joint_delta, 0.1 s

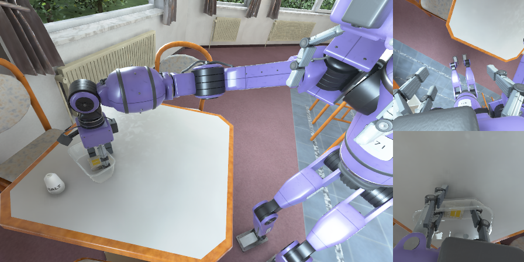R joints 90 48 -37 31 62 -88 170, 752 -394 812, -1 0 -100, -13 99 0, 62. L joints 129 45 -47 109 -63 115 -78, 412 -30 1210, 0 0 -100, 0 -100 0, 128. Torso joints 397. Camera 717 93 1347, -41 -64 -65, -89 44 13

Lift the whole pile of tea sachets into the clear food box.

R505518508535501470515500
